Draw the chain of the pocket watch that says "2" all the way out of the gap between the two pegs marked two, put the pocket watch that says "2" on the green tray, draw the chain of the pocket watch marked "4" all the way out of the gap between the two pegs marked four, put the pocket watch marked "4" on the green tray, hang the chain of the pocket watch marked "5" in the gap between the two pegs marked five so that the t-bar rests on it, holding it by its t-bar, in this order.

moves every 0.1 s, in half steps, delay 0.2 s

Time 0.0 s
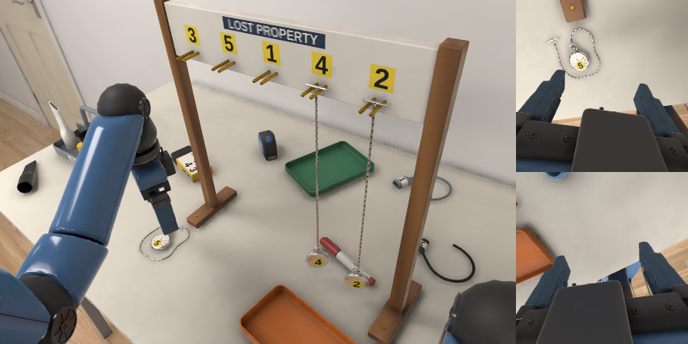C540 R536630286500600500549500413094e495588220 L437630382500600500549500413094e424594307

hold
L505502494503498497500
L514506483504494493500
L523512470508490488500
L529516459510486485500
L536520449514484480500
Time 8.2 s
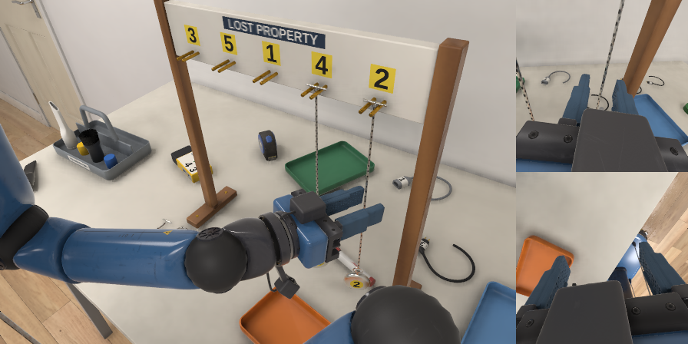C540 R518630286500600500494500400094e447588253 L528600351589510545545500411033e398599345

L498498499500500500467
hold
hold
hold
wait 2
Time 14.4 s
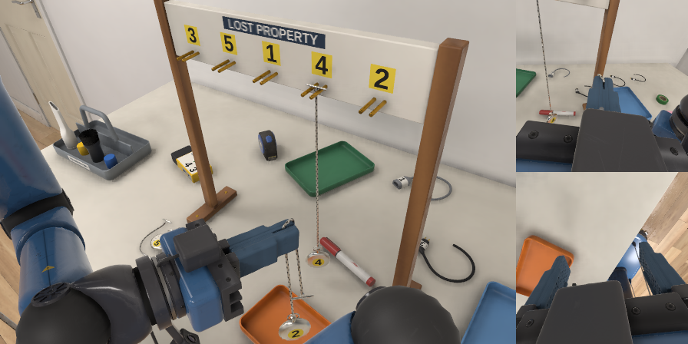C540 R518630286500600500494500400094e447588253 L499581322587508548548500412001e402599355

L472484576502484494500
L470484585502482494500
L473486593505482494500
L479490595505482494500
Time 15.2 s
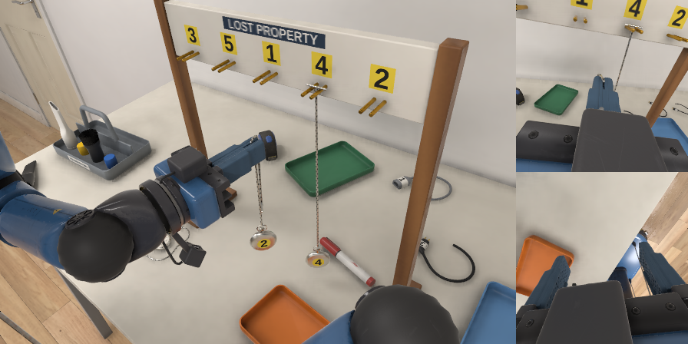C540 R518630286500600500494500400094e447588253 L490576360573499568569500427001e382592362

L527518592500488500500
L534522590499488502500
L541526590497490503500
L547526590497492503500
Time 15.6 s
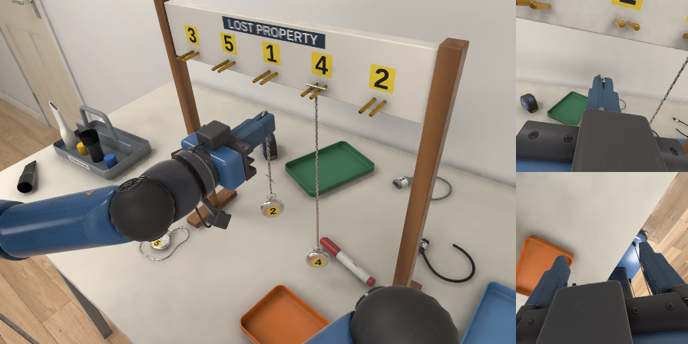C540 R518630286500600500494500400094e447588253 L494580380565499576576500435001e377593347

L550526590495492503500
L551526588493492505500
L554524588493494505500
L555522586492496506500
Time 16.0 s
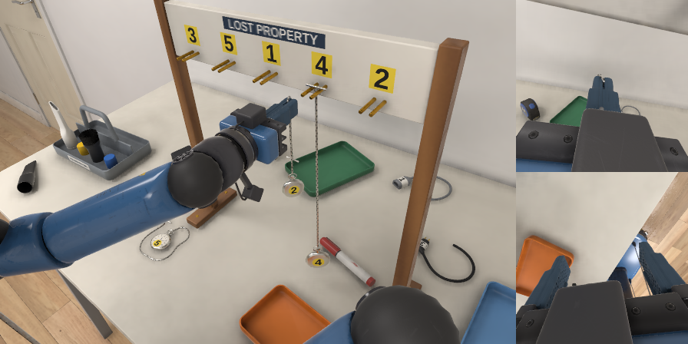C540 R518630286500600500494500400094e447588253 L504585400560503580580500440001e390597337

L556522585489498507500
L560522583488500508500
L563520583487502510500
L565518581485502511500
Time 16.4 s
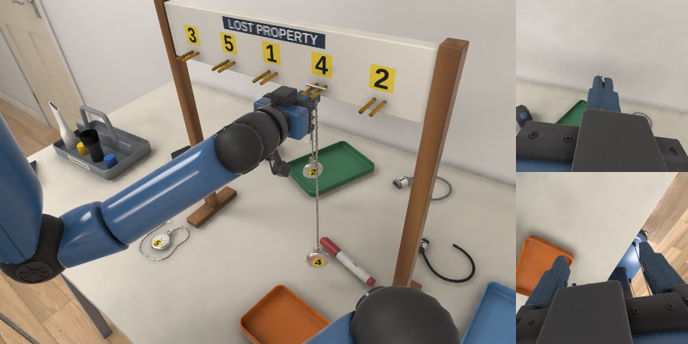C540 R518630286500600500494500400094e447588253 L515590417557509582582500443001e408600339

L561518579485502511500
L560518575485502511500
L553514567487502510500
L546510557489502507500
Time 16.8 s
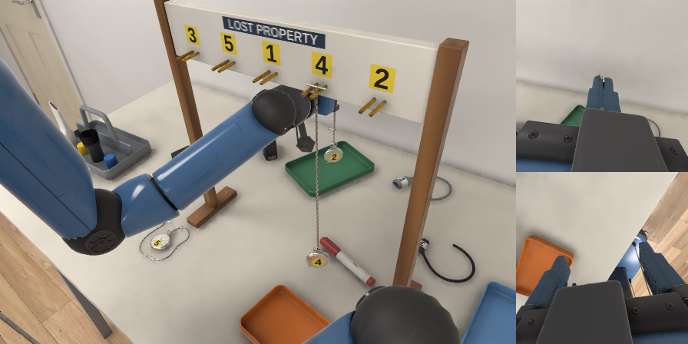C540 R518630286500600500494500400094e447588253 L528595435557522579581500442001e427599349

L538510545490502505500
L531508537493502505500
L523504528493500505500
L516502519
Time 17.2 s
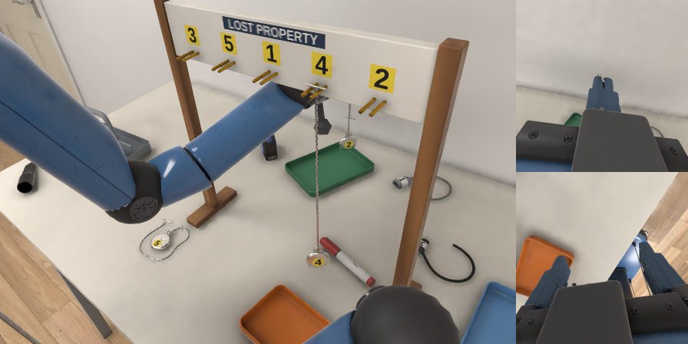C540 R518630286500600500494500400094e447588253 L539598449556532576581500441001e440594359

L508500509
L502500501500502500500
L498498499
hold
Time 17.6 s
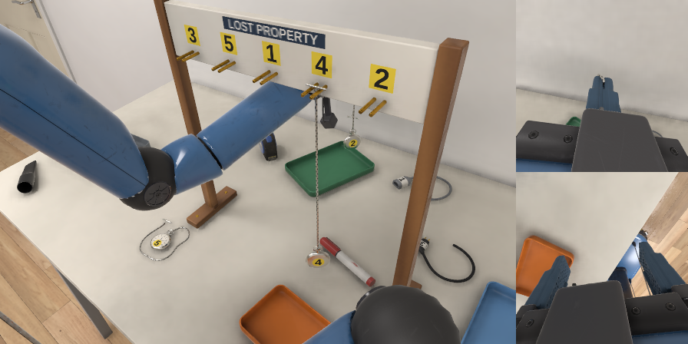C540 R518630286500600500494500400094e447588253 L542599453555535576581500441001e445592363

hold
hold
L501498498
hold
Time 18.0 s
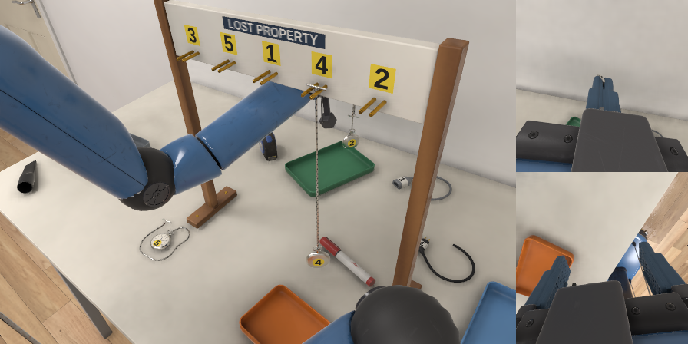C540 R518630286500600500494500400094e447588253 L542599453556535575580500440001e445592363

hold
hold
hold
hold
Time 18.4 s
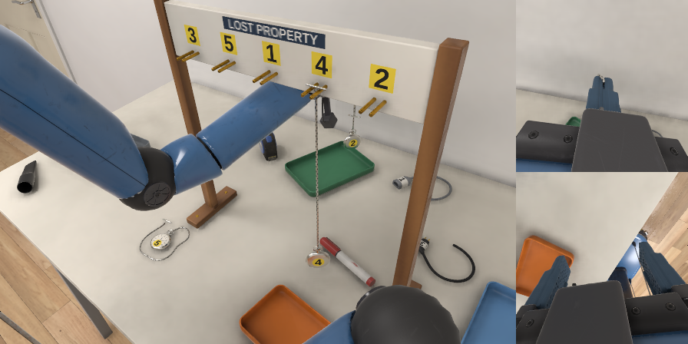C540 R518630286500600500494500400094e447588253 L542599453556535575580500440001e445592363

hold
hold
hold
hold
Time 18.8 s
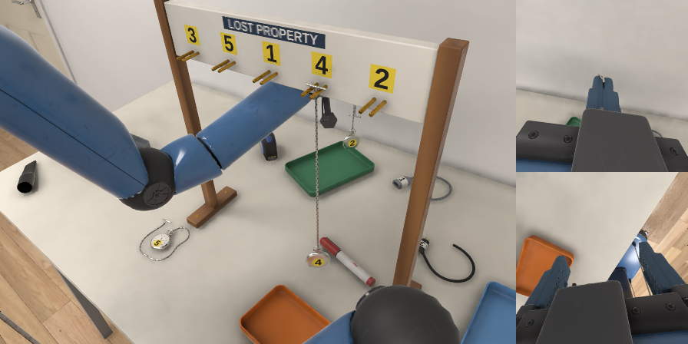C540 R518630286500600500494500400094e447588253 L542599453556535575580500440001e445592363

hold
hold
hold
hold
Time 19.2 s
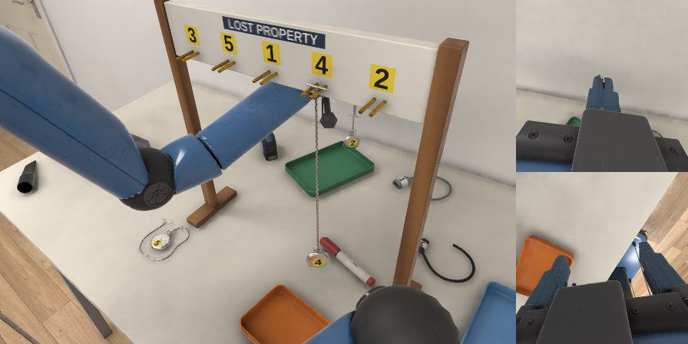C540 R518630286500600500494500400094e447588253 L542599453556535575580500440001e445592363

hold
hold
hold
hold
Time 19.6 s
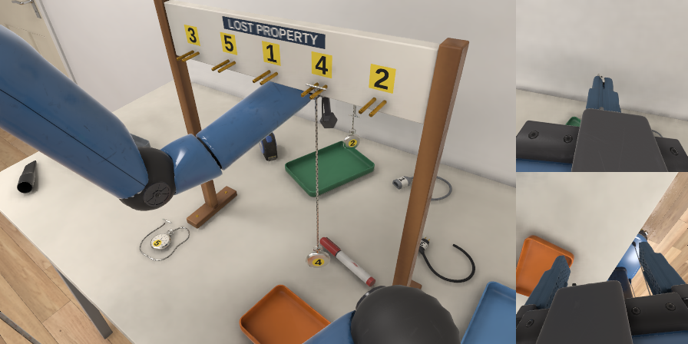C540 R518630286500600500494500400094e447588253 L542599453556535575580500440001e445592363

L497510497499500502500
L495524496497500503500
L492536494495502503500
L489546491495502503500
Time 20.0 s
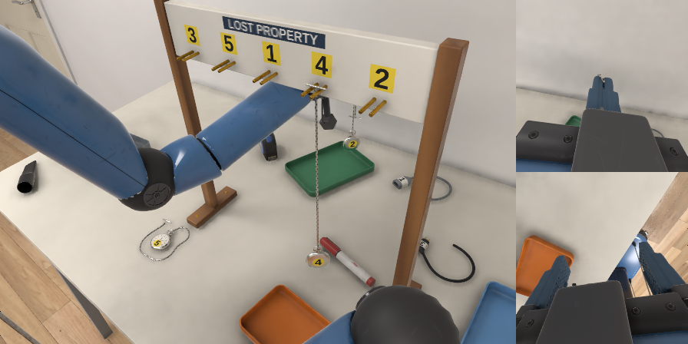C540 R518630286500600500494500400094e447588253 L542600452556536575580500440001e445592363

L486552488495502503500
L485556487493502505500
L483560486491504508500
L484562489489506509500
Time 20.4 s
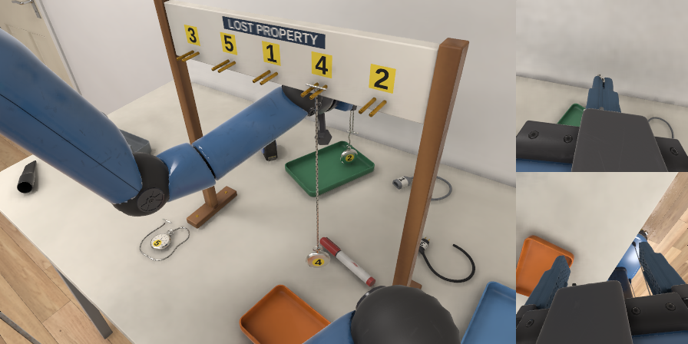C540 R518630286500600500494500400094e447588253 L540611450556541572579500439001e442593362

L483568498485506511500
L482576508480508517500
L484582515475512523500
L486586520471512525500
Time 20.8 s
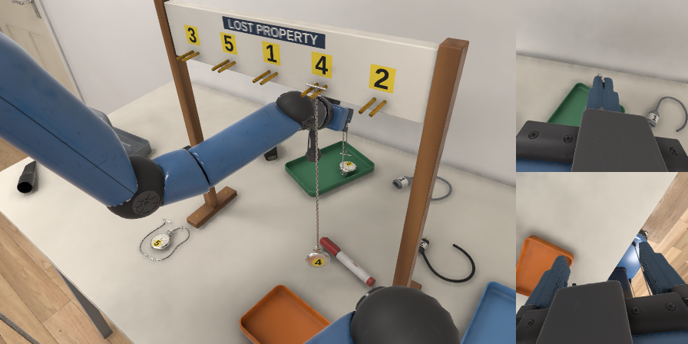C540 R518630286500600500494500400094e447588253 L536626449555552565577500436001e440594361

L490586512471512525500
L492580503472510526500
L494564498478508523500
L498546496483506517532
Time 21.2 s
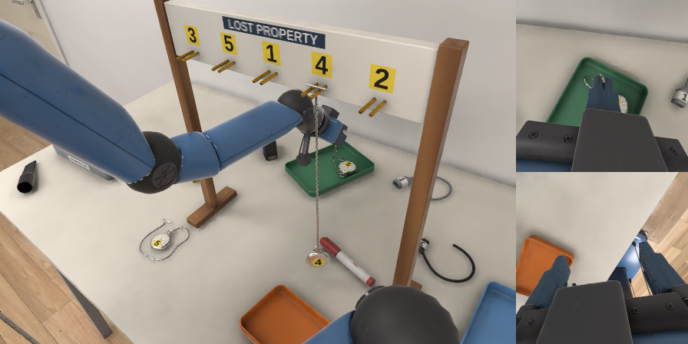C540 R518630286500600500494500400094e447588253 L533645452548574548571500429001e445589370

L497526497491504511500
hold
hold
hold
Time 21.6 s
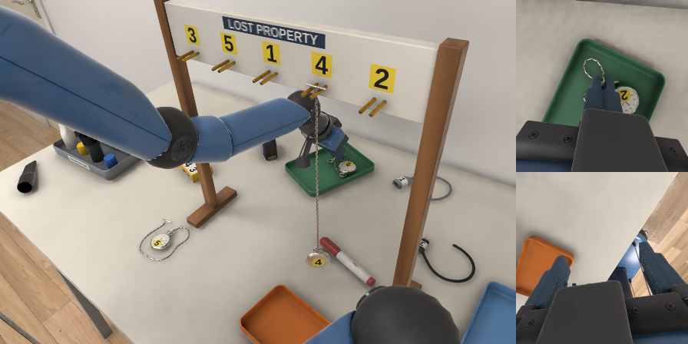C540 R518630286500600500494500400094e447588253 L533654452541583538568500426011e452583377

hold
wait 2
L500480500501500498500
L500460497503500497500
L493446489504498495500
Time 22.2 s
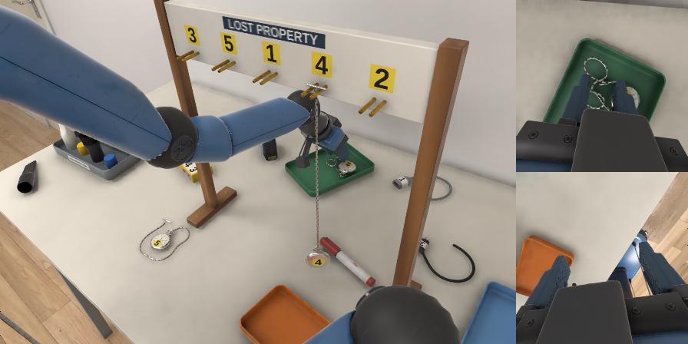C540 R518630286500600500494500400094e447588253 L533654452541583538568500426033e452583377

L485438477505498494500
L477434459506498492500
L469438444508496491500
L460446429509494492500
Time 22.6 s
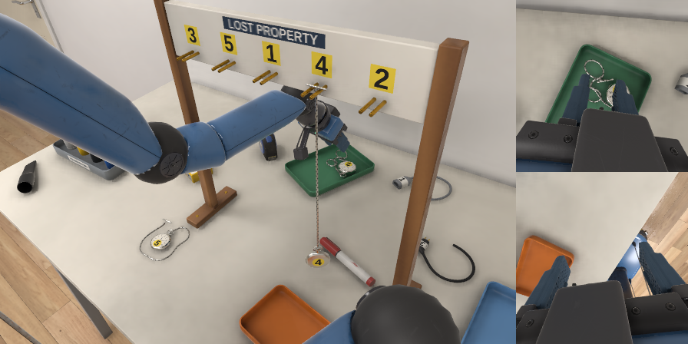C540 R518630286500600500494500400094e447588253 L531643449543581541568500427033e447588372

L455454417509494492500
L452458412508494491500
L450458410508494491500
L450458410509496492500
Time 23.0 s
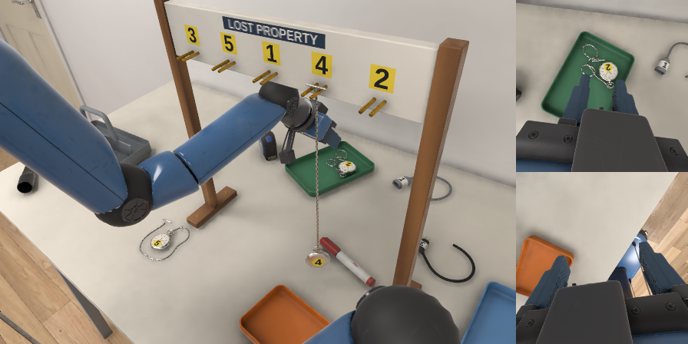C540 R518630286500600500494500400094e447588253 L523630434547575547571500430033e433596357

L450458410509496492500
L453458410509496492500
L455458409508498494500
L457456408506498492500
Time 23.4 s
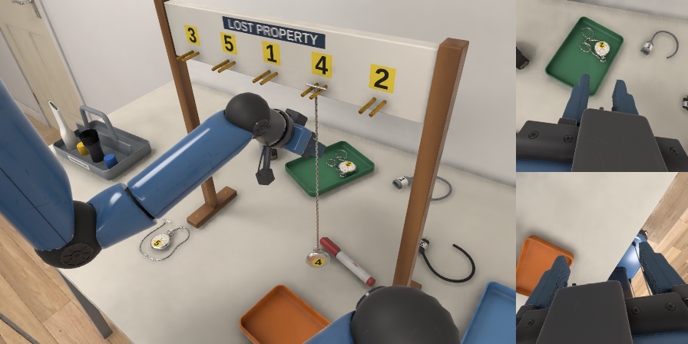C540 R518630286500600500494500400094e447588253 L513622417549569553573500432033e417600343

L457456408506500492500
L462458407508502494500
L467458403509502492500
L474460401511506491500
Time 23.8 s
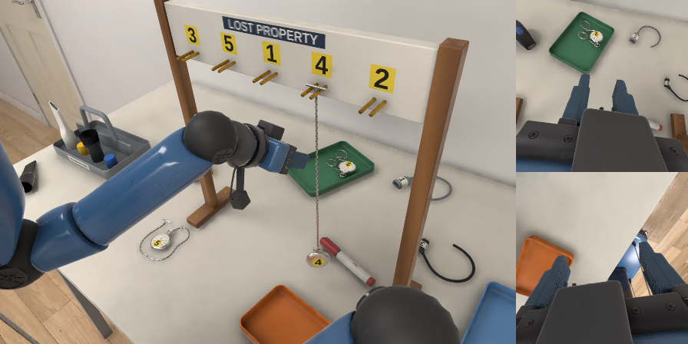C540 R518630286500600500494500400094e447588253 L503612397552563558575500434033e399599336

L480462401512508489500
L484464399512510489500
L486464399510510488500
L490468407510510488500
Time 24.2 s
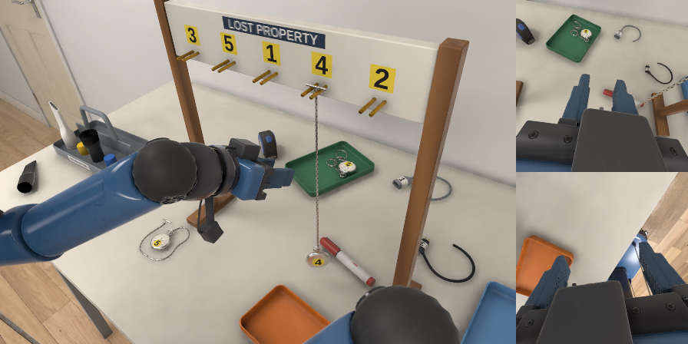C540 R518630286500600500494500400094e447588253 L495602373558554561572500431033e386596343

L491472418509508489500
L493478434508506491500
L496486452505506494500
L498494475
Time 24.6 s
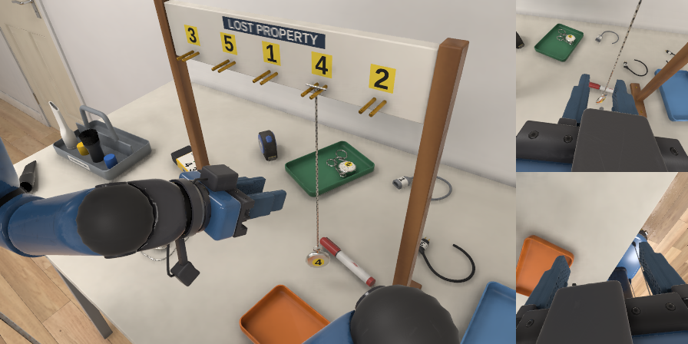C540 R518630286500600500494500400094e447588253 L492595353566544560567500426033e388596355

hold
hold
hold
L508502506
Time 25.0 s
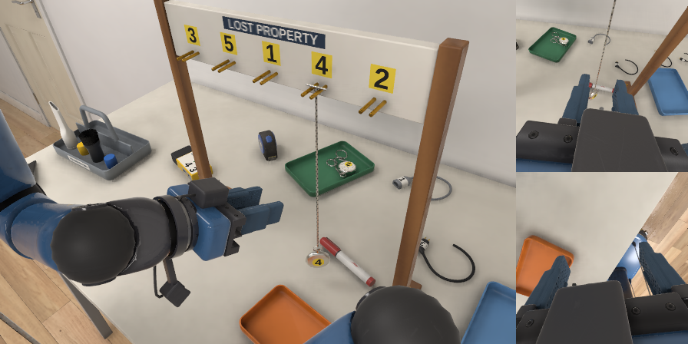C540 R518630286500600500494500400094e447588253 L492593347569541560566500424033e391596357

L518506516
L527508523
L532510527
L535512530
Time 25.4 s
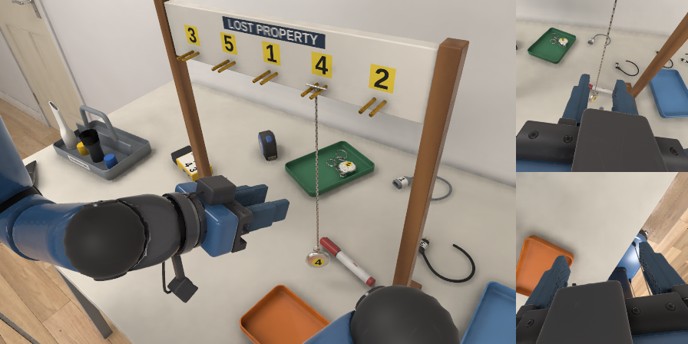C540 R518630286500600500494500400094e447588253 L494594349569541560566500424033e391596356

L538514532
L538514535
L538512532
L536512531
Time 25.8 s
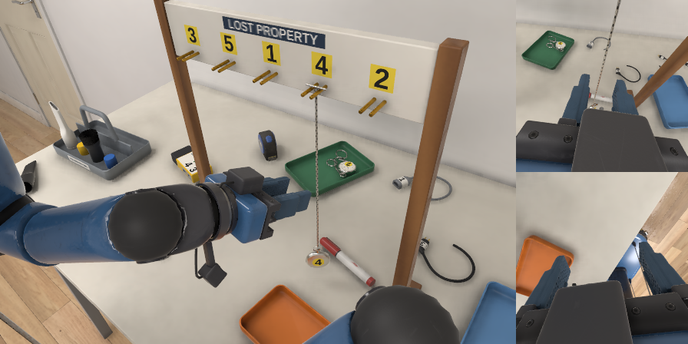C540 R518630286500600500494500400094e447588253 L502596355569541560566500425033e391597350

L535512530
L527510523
L518508518
L509502511
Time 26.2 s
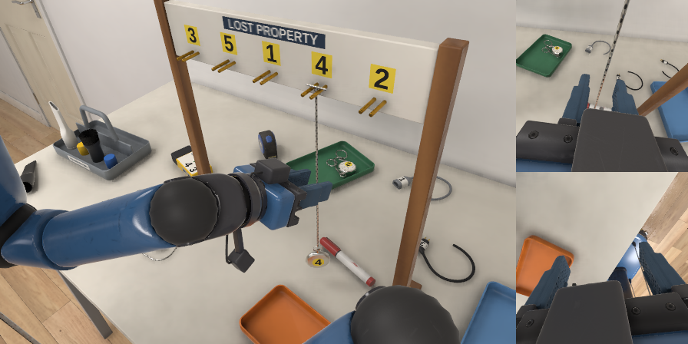C540 R518630286500600500494500400094e447588253 L511600363569541560566500424033e395598345

hold
hold
L498500499500500500467
hold
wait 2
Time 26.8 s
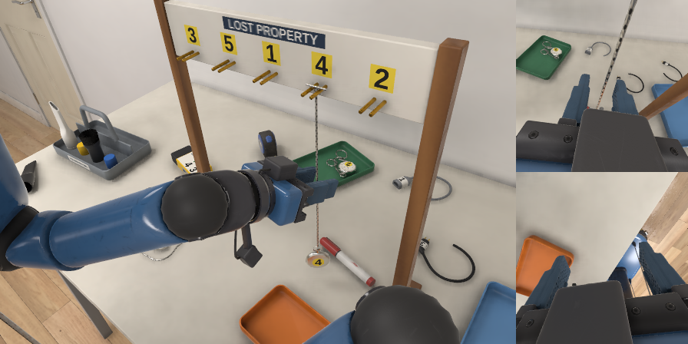C540 R518630286500600500494500400094e447588253 L512600365569541560566500424033e396599344

hold
hold
hold
hold
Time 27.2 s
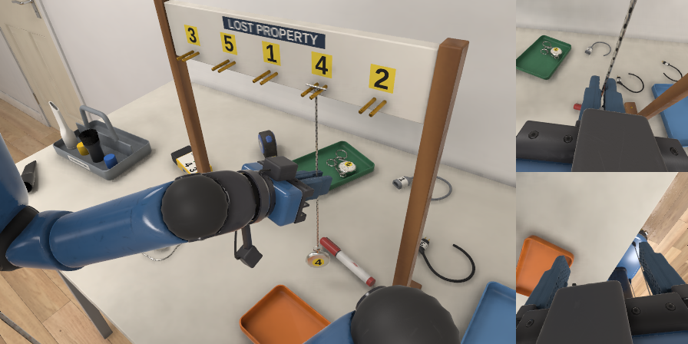C540 R518630286500600500494500400094e447588253 L512600365569541560566500424002e396599344

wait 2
L497494495
L492490488
L486486483
L481482479
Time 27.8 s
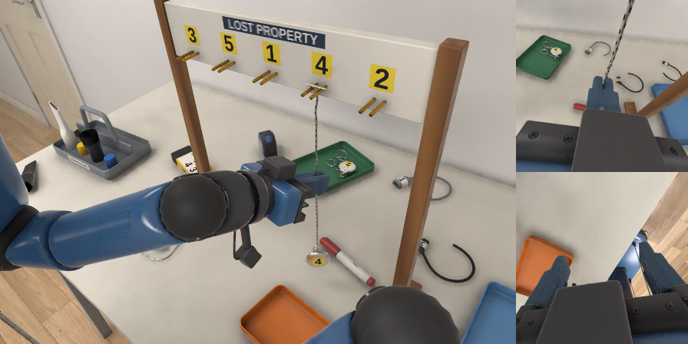C540 R518630286500600500494500400094e447588253 L512600364569541560565500424001e396599344

L477476472
L473470464
L469466460
L464464456
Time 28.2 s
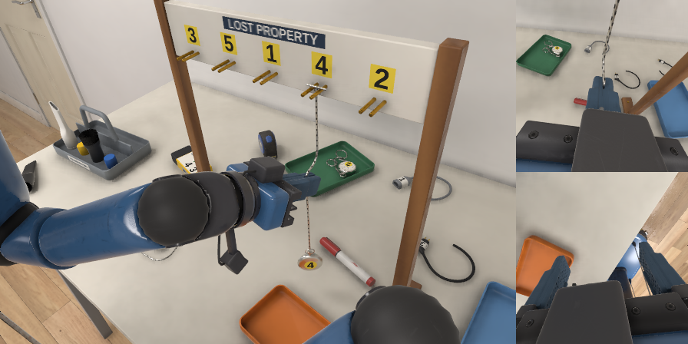C540 R518630286500600500494500400094e447588253 L508596360569541560565500424001e395598346

L461466451
L458468448
L458470448
L460476448
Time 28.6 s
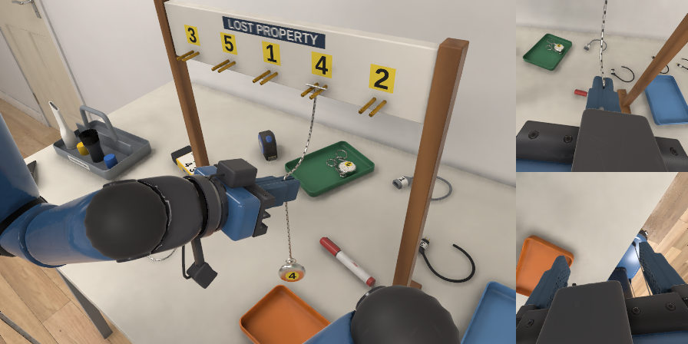C540 R518630286500600500494500400094e447588253 L499588348569541560565500424001e396598350

L464480453
L469486460
L473492467
L478494473
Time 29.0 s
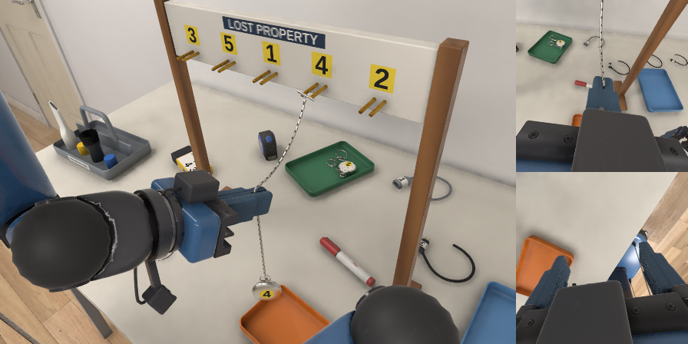C540 R518630286500600500494500400094e447588253 L490583338569541560565500424001e401599352

L484496479
L487498484
L494500492
hold
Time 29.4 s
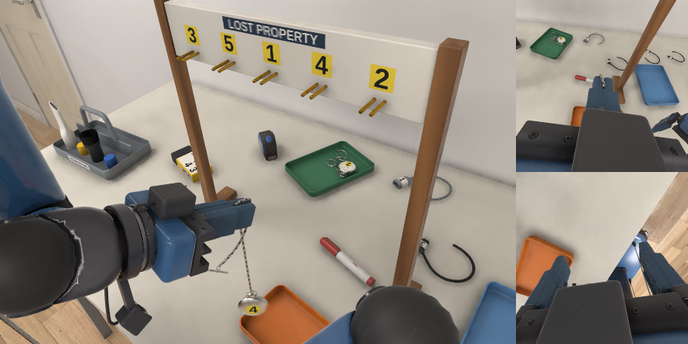C540 R518630286500600500494500400094e447588253 L486582332569541560565500424001e404599352

L500500500
hold
hold
hold
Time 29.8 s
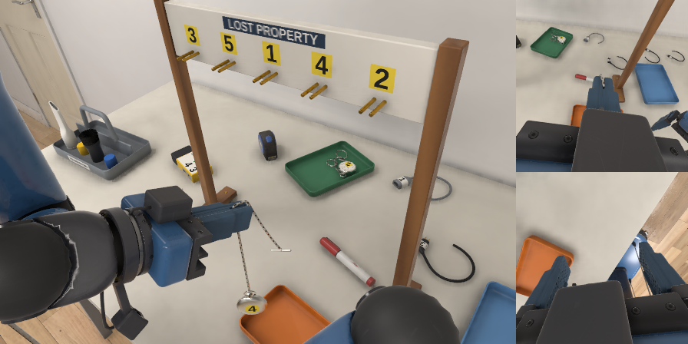C540 R518630286500600500494500400094e447588253 L486582331569541560566500424001e405599352

hold
hold
hold
hold
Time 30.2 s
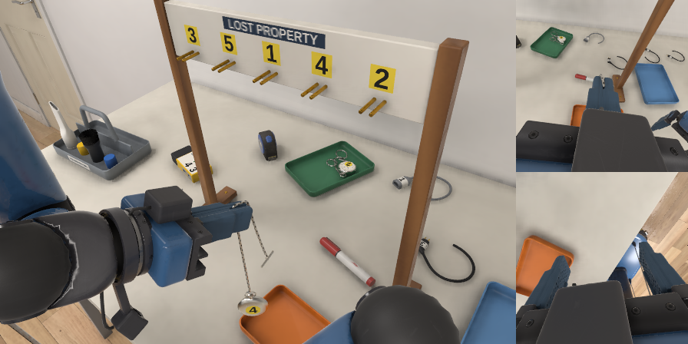C540 R518630286500600500494500400094e447588253 L486582331569541560566500424001e405599352

hold
hold
hold
hold
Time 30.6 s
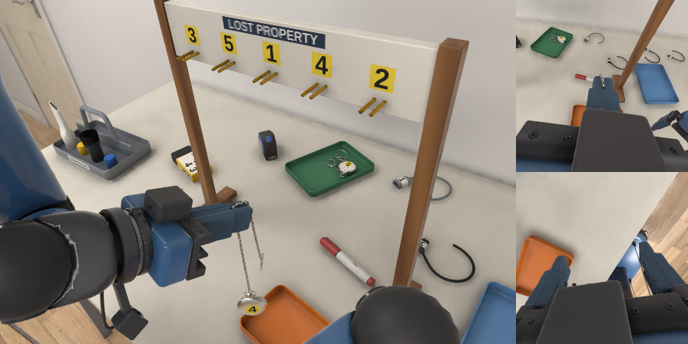C540 R518630286500600500494500400094e447588253 L486582331569541560566500424001e405599352

hold
hold
hold
hold
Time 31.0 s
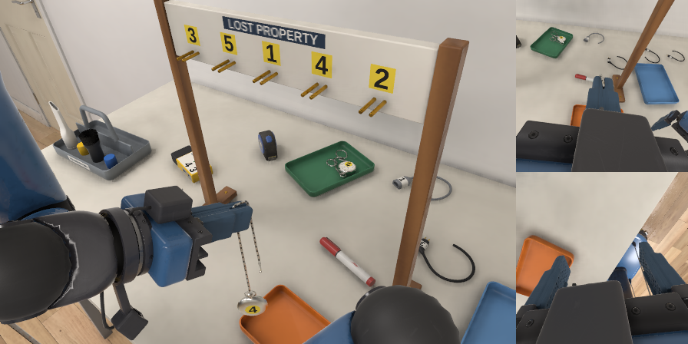C540 R518630286500600500494500400094e447588253 L486582331569541560566500424001e405599352

hold
hold
hold
hold
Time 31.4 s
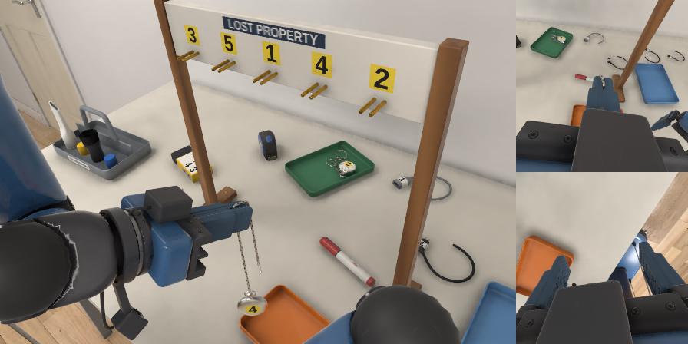C540 R518630286500600500494500400094e447588253 L486582331569541560566500424001e405599352

hold
hold
hold
hold
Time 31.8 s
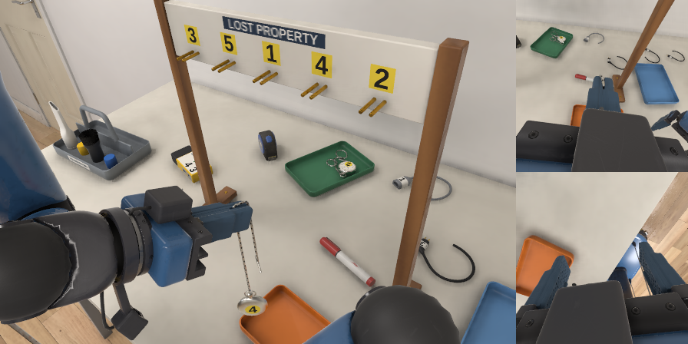C540 R518630286500600500494500400094e447588253 L486582331569541560566500424001e405599352

hold
L502500510501500498500
L505502522503498497500
L510504535503496497500
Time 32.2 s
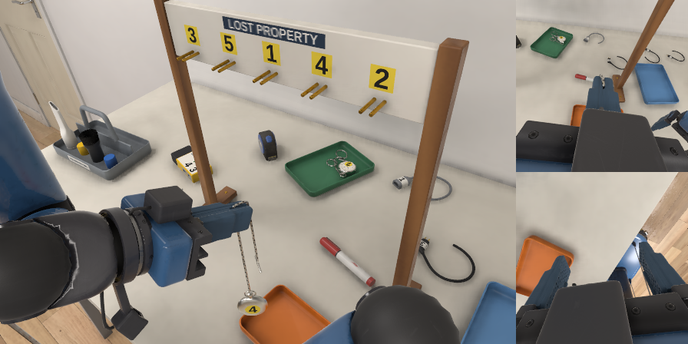C540 R518630286500600500494500400094e447588253 L486582331569541560565500424001e405599352

L512506544503496497500
L514508557504494495500
L518510568505494494500
L523512580507494495500
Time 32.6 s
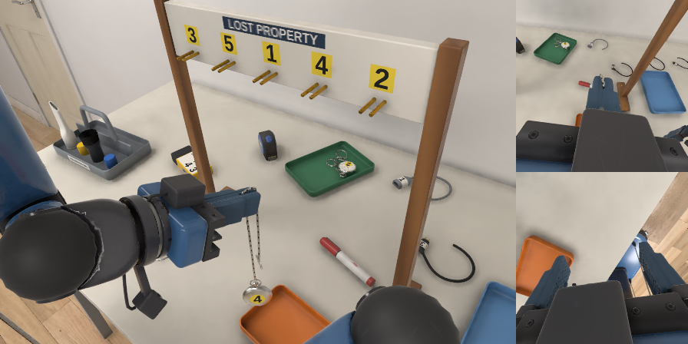C540 R518630286500600500494500400094e447588253 L488584340568538562568500426001e400598355

L527512592508492494500
L526512599506490492500
L528512603506490492500
L529512604508492494500
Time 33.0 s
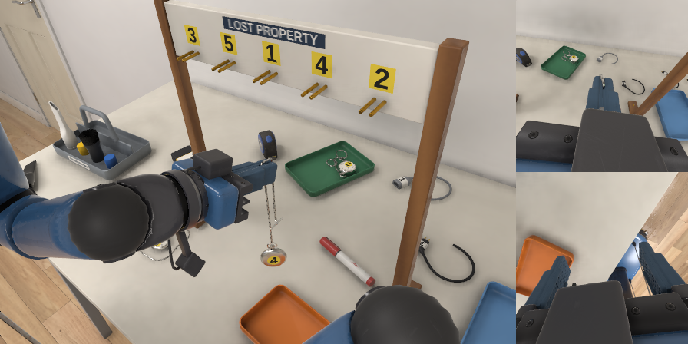C540 R518630286500600500494500400094e447588253 L493586356566533567571500430001e390597354

L529510604508492494500
L529510604508492494500
L529508604508492494500
L529508604507492495500
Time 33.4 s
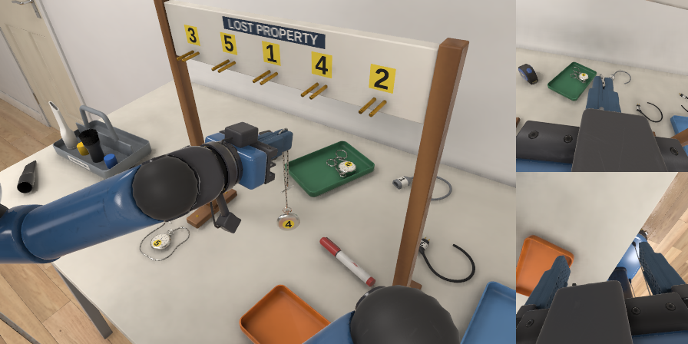C540 R518630286500600500494500400094e447588253 L500589382562525574577500436001e387596343

L529508604504492495500
L529508604501490498500
L531508605500490500500
L531510605499492502500
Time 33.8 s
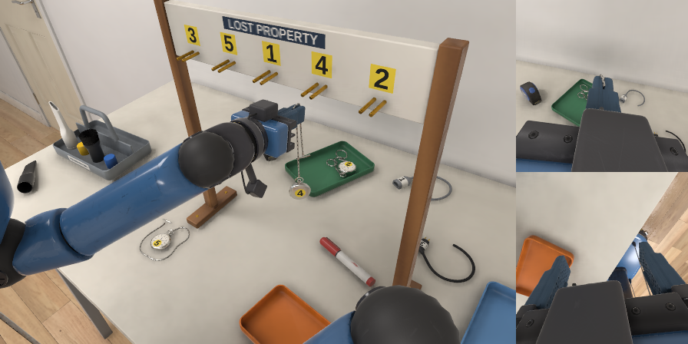C540 R518630286500600500494500400094e447588253 L506591402559520578580500440001e396599337

L529512604497494503500
L528514600495494503500
L527514594493492505500
L525512585493492505500
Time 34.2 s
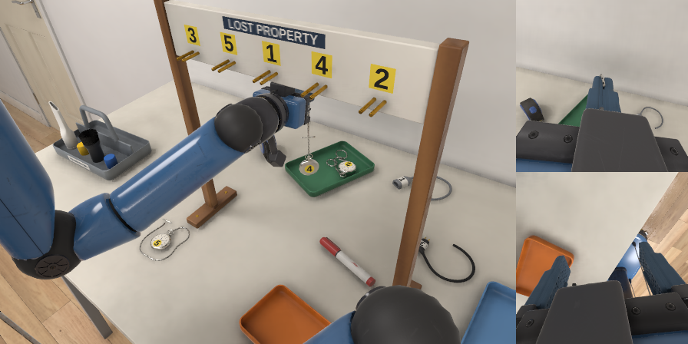C540 R518630286500600500494500400094e447588253 L514594428553522582584500445001e413600341

L521512574492494503500
L519510561492496503500
L514506549495498503500
L510504535495498503500
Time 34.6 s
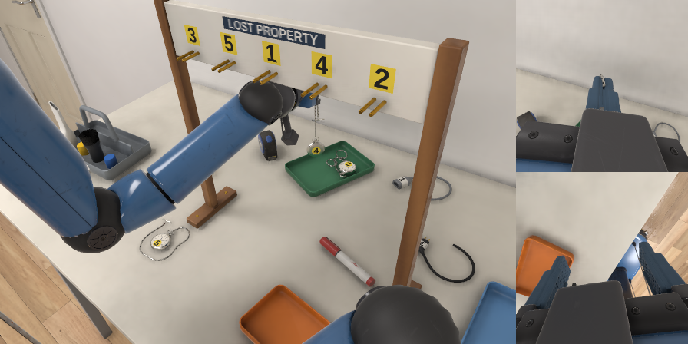C540 R518630286500600500494500400094e447588253 L519598446548528583586499450001e426599350

L506504526
hold
L500500503
hold
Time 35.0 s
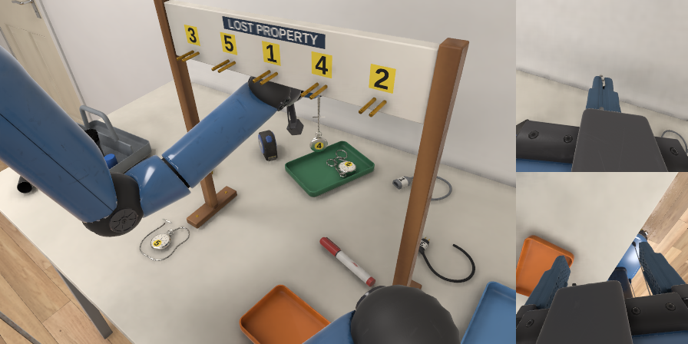C540 R518630286500600500494500400094e447588253 L521599453547532583587500451001e432597356

hold
hold
hold
hold
